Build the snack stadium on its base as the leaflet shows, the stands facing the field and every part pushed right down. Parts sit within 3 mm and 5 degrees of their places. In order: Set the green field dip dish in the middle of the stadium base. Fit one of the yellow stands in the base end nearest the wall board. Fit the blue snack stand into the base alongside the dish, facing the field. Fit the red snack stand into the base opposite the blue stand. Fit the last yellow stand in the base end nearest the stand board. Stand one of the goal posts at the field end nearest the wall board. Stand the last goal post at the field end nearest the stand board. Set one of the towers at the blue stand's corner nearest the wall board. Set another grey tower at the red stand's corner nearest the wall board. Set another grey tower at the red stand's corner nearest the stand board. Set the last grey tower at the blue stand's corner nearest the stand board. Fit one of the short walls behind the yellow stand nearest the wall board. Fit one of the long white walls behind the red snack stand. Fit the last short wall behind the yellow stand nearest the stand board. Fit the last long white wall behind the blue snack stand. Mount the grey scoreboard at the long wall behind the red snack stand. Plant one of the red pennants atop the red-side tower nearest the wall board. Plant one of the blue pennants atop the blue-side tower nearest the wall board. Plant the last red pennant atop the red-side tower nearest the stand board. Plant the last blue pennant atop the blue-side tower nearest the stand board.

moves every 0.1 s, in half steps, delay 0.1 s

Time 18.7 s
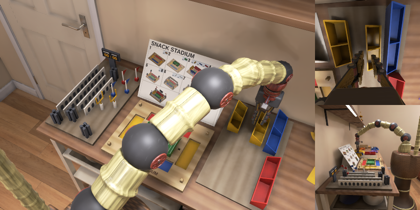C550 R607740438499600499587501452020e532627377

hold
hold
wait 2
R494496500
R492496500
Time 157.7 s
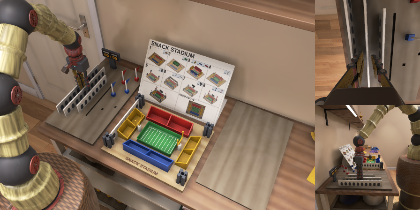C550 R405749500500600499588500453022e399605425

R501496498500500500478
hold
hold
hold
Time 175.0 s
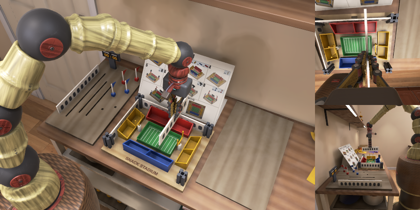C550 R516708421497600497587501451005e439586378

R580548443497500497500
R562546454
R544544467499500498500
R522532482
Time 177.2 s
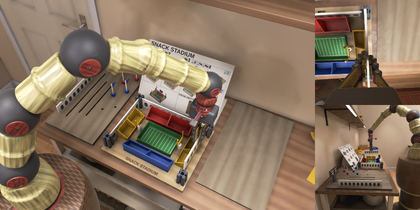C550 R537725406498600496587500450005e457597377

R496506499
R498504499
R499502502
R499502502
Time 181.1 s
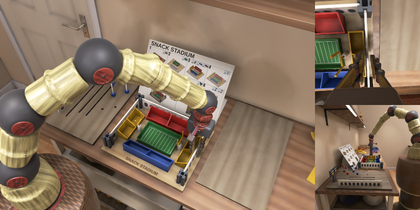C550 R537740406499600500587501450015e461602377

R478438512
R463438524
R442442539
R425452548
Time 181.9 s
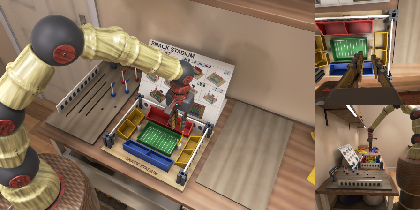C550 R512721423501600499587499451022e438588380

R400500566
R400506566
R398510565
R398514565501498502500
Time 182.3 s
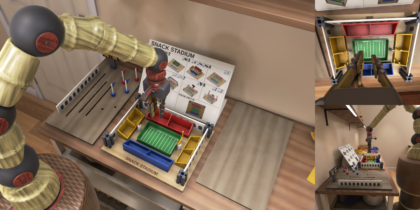C550 R492721437501600499587499451022e429585384

R400516566
R401520564
R401522564
R401524564
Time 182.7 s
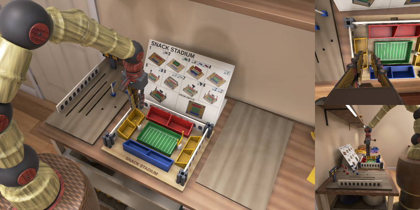C550 R471726452501600499588499452022e422586391

R402526566
R402526566
R403524564
R403522564501498502500
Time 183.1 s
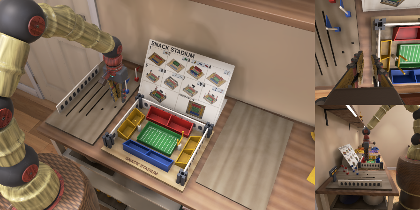C550 R450731467501600499588499452022e415589400

R401522564
R403520564
R403518564
R403516564
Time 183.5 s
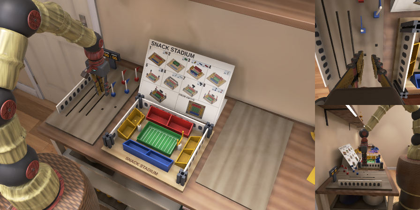C550 R431736480501600498588499452022e410593408

R403512564504498501500
R405510563
R411506558
R422506551
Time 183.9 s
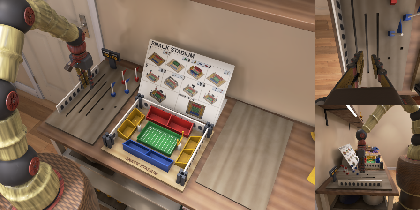C550 R408739496501600499588499453022e399599420

R440502540
R456500526
R476496516
R490496505
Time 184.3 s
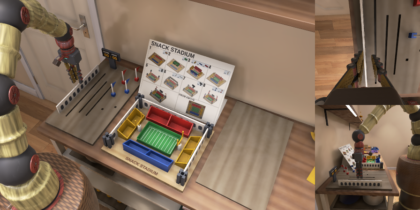C550 R396740504501600499588499453022e394602424

hold
hold
hold
hold
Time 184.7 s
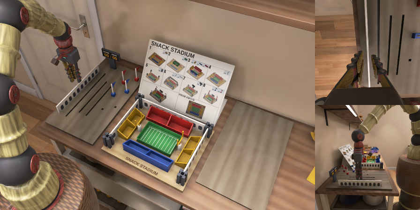C550 R396740505500600500588500453022e394602424

hold
R503498497
hold
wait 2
R501502496
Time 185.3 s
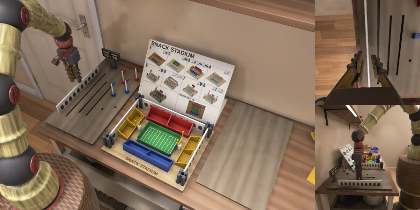C550 R396740505500600500588500453022e394602424

R502510494
R502524494
R501534496
R501530498
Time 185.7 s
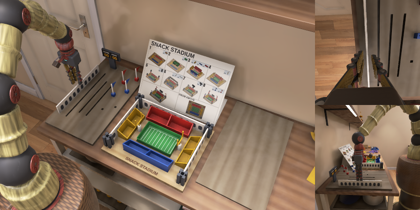C550 R396746504500600500588500453022e395605426

R501516498
hold
hold
hold
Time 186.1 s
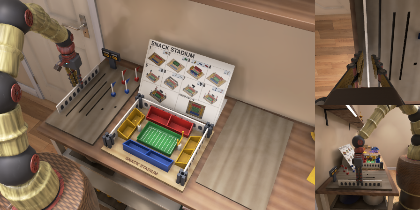C550 R396748504500600500588500453022e395606427

R501498498500500500478
hold
hold
hold
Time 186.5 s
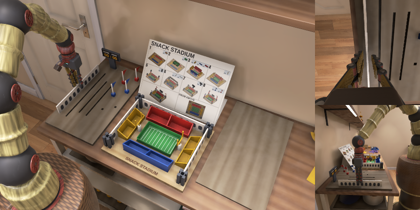C550 R396749505500600500588500453022e395606428

hold
hold
hold
hold
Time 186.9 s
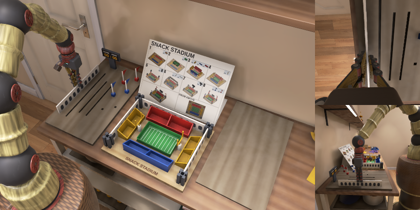C550 R396748504500600500588500453006e395606428

hold
hold
hold
hold
R501480496
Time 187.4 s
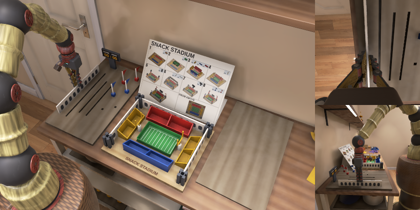C550 R396748505500600500588500453005e395606428

R501466496
R504454495500498500500
R507454490500496500500
R517454480500492500500
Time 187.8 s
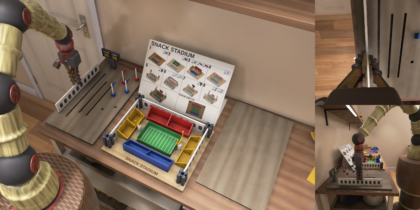C550 R396743504500600500589500454005e395603425

R528456465498486499500
R546454447500480500500
R558456432499472502500
R570458417498466501500
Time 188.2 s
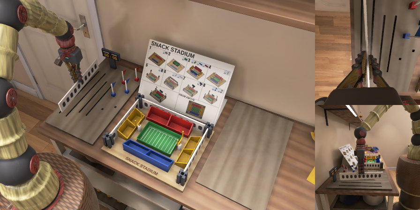C550 R404733496500600500594500466005e399594413

R574460410496464499500
R576464408497462497500
R577466406497460497500
R577470406498462499500
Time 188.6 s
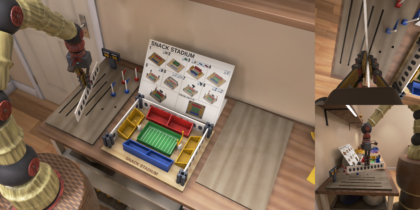C550 R419725476500600500600500493005e404585397

R579472407498462499500
R579478407497460497500
R579484407497460497500
R577488406497462497500
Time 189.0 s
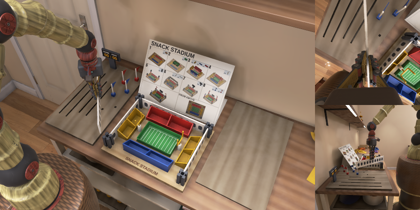C550 R435720456500600500598500522005e407580383

R579492405497462497500
R579494405497462497500
R579498405496462499500
R579500407497460497500
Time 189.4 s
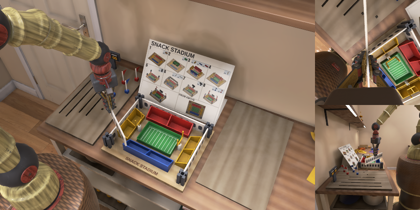C550 R452719436500600499587500549005e408578373

R579502407497460497500
R577502405497462497500
R577504406497462497500
R573506413497464497500
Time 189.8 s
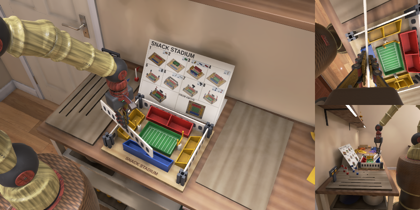C550 R468720416501600499569500572005e411578367

R563508423497468497500
R550508440497476497500
R534506456497482497500
R520504475
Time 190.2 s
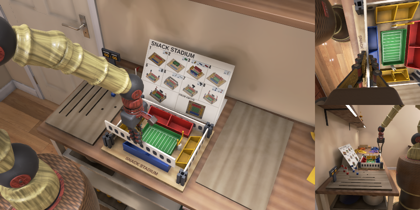C550 R480722401502600499553500585005e415578365

R509504490499496498500
R503500497
hold
R499496498500500500500
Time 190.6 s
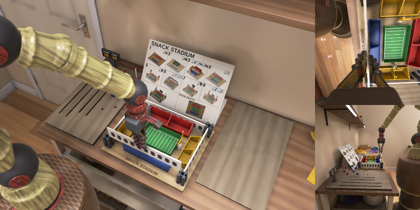C550 R482723399503600498550500587005e416579365

hold
R498498499
R496500499
R496502501
R496506499
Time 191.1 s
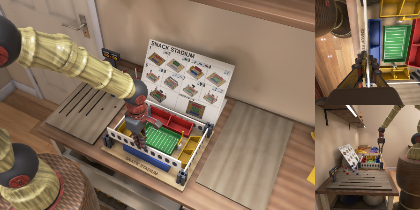C550 R482724399502600498550500587005e417579365

R498508499
R499508498
R498506499
R496504499
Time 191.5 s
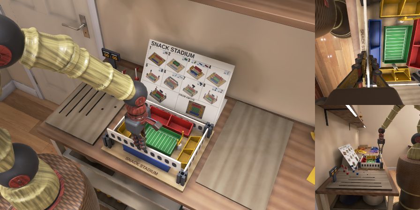C550 R482726399502600498550500587005e418579366

R494504500
R494504500501500502500
R498504499503498503500
R503504497503500503500
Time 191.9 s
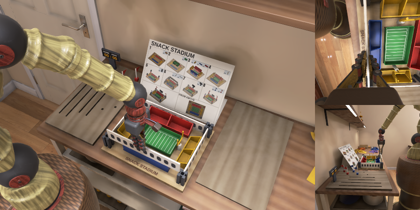C550 R481728400501600499550501587005e419580366

R501506496503500505500
R501506498501500502500
R499504498
R499500498
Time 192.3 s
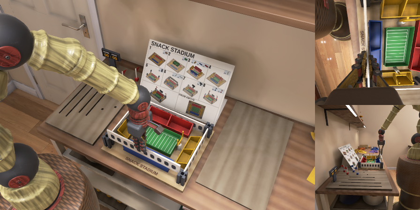C550 R482729399499600500549500587005e421581367

hold
hold
hold
hold
R496496501
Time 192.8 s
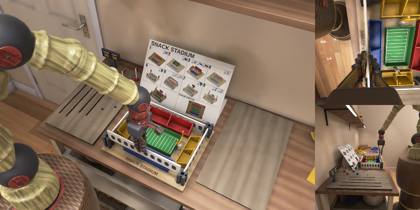C550 R482730399499600500549500587005e422581367

hold
hold
hold
R499504498
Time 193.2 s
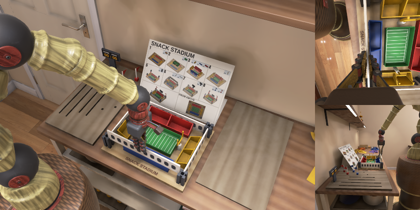C550 R482730399499600500549500587005e421581367

R499514498
R498526499
R498532499
R498538499
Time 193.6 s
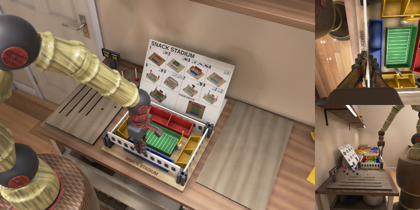C550 R482734399499600500549500587005e424582368

R496538499
R496532499
R496524499
R496514499
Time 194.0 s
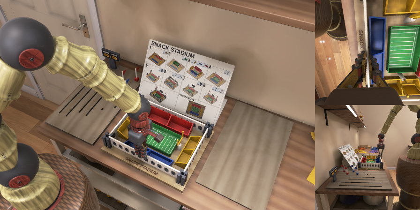C550 R482743399500600500549500587005e430586372

R498508499
R496504499
R496502499
hold
hold
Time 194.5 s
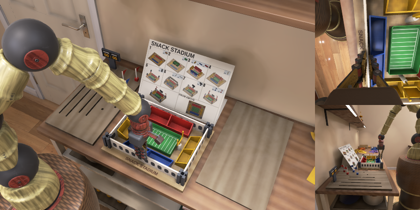C550 R482744399500600500549500587005e431587372

hold
R496500499
R496498499500500500510
R496498499500500500509
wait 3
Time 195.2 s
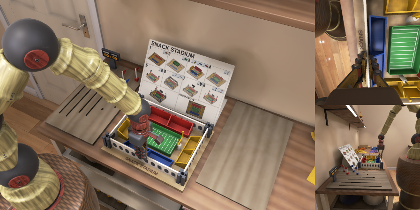C550 R482744399499600500549500587007e431587372

hold
R498494499
R498484499
R498472499
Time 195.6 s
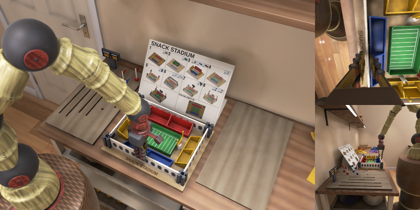C550 R481743399499600500549500587015e431587372

R498460501
R496456507500500500513
R492456520
R486458538
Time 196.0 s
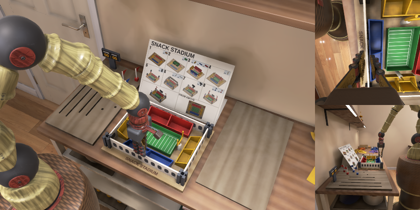C550 R481736401500600500550500587015e426584370

R479458561
R471462581
R464464596
R462470603501498502500
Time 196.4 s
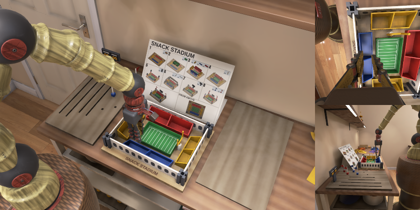C550 R477728415500600499549500587027e421581372

R461476607
R463480608
R461486607
R461490607
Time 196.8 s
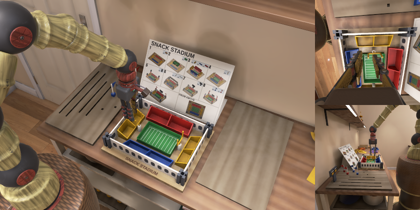C550 R468723442500600499549501587028e419582383

R463494608502498501500
R463496608
R463498608
R463498606
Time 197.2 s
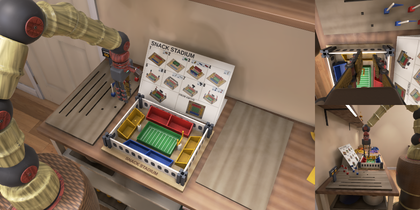C550 R461723463500600498548501588028e419585393

R463500606
R463502606
R465500608
R463500606
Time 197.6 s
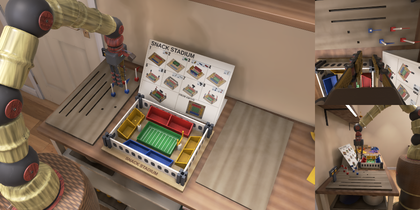C550 R454723486500600498548501588028e419592407

R463500606504498501500
R465500606
R465496606
R465496606
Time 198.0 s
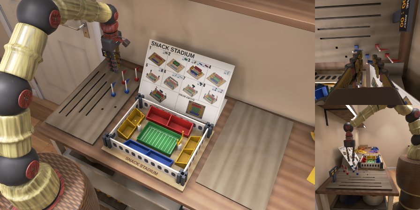C550 R446723510500600499547501588028e417601421

R463496606
R466496605
R469496595
R472496584502498501500
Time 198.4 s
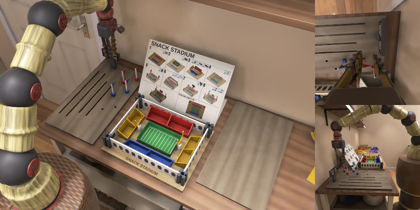C550 R438723537500600499547501588028e415617440

R478496564
R484496545
R493494523
R498494508
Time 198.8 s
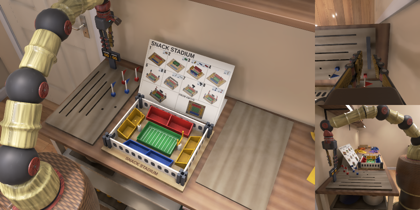C550 R435723548500600499547501589028e414627447

hold
R501496498
hold
hold
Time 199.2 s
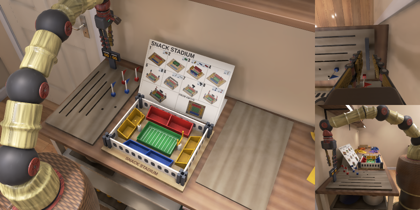C550 R435723548500600499547501589028e413627448

hold
hold
R502494494
R502494492
hold
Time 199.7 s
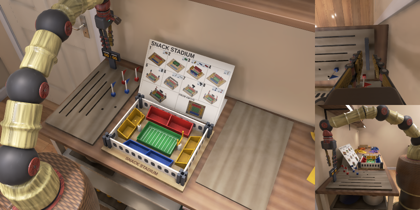C550 R435723548500600499547501589028e413627448

hold
R501496496
hold
R501498496
R501502496
R502512494
R502526494
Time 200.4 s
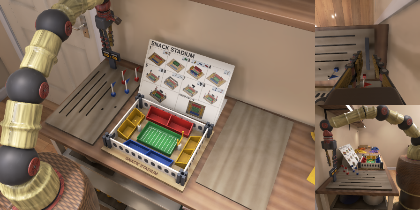C550 R435724548500600500547501589028e414627448

R501536496
R501540498
R501534496
R502520494
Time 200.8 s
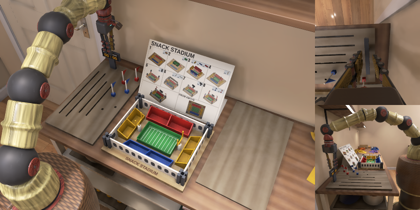C550 R435732548499600499547501588028e414631449

R501506496
hold
hold
R499496496501500498472
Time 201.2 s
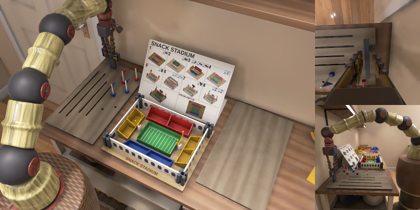C550 R435734548500600499547501588028e414632449

hold
hold
hold
hold
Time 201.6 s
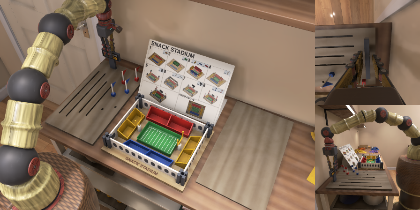C550 R435735548500600500547500588019e414631449

hold
hold
hold
hold
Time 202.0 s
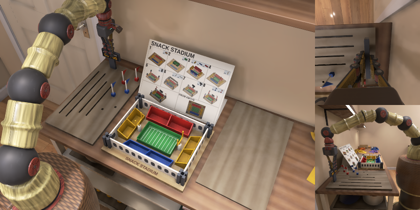C550 R435735548500600499547500589011e414631449

hold
R501484496
R501472496
R500464494
R498464487
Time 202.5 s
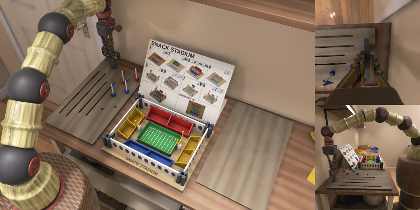C550 R435732548500600500547500589011e414630449

R494462473
R488458457
R481456431499502502500
R480456410
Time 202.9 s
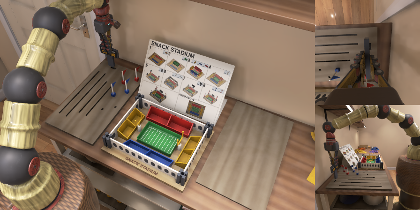C550 R433724541500600500547500588011e412617440

R480454394
R484456382
R493458379
R506460378
